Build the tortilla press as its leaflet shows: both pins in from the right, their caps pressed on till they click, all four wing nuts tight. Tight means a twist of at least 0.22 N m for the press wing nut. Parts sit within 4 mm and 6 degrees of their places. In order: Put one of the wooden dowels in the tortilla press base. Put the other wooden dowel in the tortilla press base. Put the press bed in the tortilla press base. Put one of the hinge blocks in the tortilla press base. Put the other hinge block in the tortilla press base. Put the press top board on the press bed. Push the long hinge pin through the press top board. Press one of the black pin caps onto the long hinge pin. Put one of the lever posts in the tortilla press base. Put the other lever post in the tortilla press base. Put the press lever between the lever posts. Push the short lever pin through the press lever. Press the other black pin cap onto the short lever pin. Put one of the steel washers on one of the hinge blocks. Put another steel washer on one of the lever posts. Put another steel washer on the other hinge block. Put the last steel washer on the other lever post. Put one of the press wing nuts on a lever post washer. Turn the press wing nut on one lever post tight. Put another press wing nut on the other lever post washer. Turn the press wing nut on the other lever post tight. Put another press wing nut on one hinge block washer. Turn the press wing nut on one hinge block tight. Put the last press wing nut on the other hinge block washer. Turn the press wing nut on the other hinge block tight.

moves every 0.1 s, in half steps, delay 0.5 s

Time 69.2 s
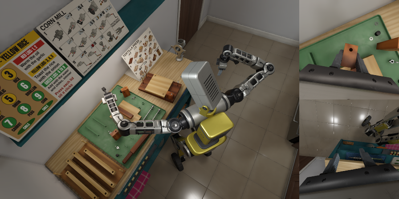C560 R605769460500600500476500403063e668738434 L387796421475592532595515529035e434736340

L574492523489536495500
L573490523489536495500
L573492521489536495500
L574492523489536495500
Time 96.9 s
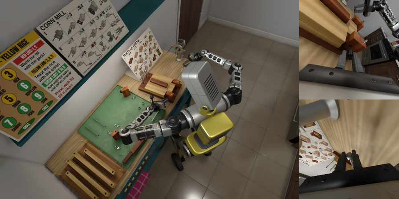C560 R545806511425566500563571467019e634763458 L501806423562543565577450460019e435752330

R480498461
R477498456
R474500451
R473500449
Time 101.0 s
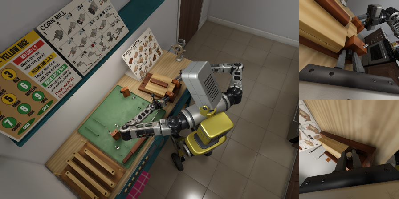C560 R524805471425566499563571467034e635761458 L503806427562544565577450460030e434751336

R582456490495506480500 L434476446498506514500
R595458487492508471500 L423482441496508522500
R601460487491508466500 L417484439495508524500
R604460486493510465500 L416484439493510523500
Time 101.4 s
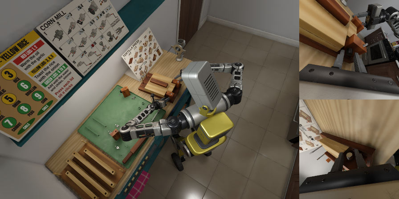C560 R526804472425566500563571467034e639759457 L501805425562544565577450460030e435750330

R604460486493510465500 L416484439493512523500
R604458486493510465500 L416486439493510523500
R604458486493510465500 L416486439494510521500e529500456
R604458484493512465500 L414484438494512521500e524506465
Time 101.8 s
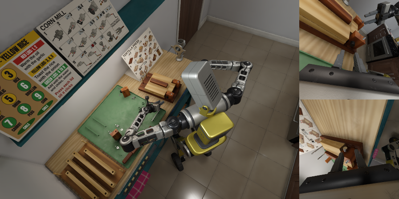C560 R544794469437577500571558461034e651751451 L486800413559552562581458458030e441746310

R604456484495512465500 L414484438493514523500
R604456486497512466500 L414484438493514523515
R606456486497512466500 L414484438492512521500
R595460487497510468500 L414484438492512521500
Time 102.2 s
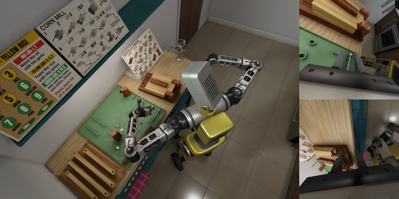C560 R567785466459591500580537453034e659744445 L467796399553564555583471453030e448744298

R578466489497508472500 L414484438492514521500
R552476494499506481500 L414484438492514521500e495504505
R523490498 L413484440490514520500
L413484440490516520500
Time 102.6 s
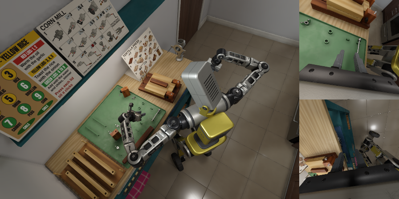C560 R590775463482598501582515445034e666741438 L448792385547575547583482446045e452744293

L414484438490516520500
L414484438490516520500
L414482438491516518500
L427494450491512516500
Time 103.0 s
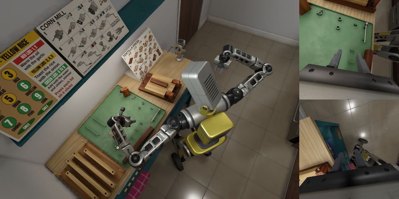C560 R605768461499600500580501440034e668741435 L430789371539584538579491439045e452744293

L451514467493508510500
L473520484496506507500
L489510495
L496502499
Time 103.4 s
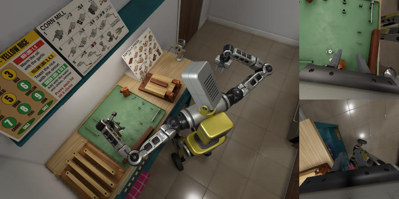C560 R605768461499600500580501440034e667741436 L411785357530591528572498430045e449743297

hold
hold
L501528502e501506498
Re501494498 L501554502500498500500e502508501
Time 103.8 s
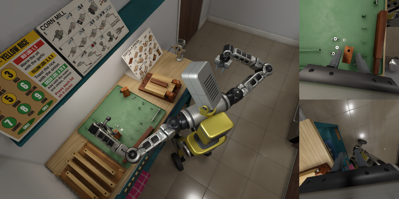C560 R605769461499600500580501440034e667741436 L401787350525594523568500426045e448743299

L500554500
L500540500
L501524498
hold
